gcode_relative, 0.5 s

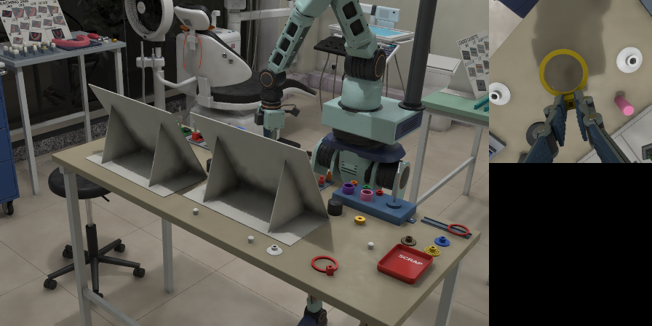R 301 -173 920, 0 0 -100, 50 87 0, 14. Base. Camera 1665 850 1676, -70 -58 -41, -65 76 3

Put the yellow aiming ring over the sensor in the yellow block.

G91 G1 X-3.7 Y-64.5 Z80.4 A0.2 B0.2 C6.6 S7.0
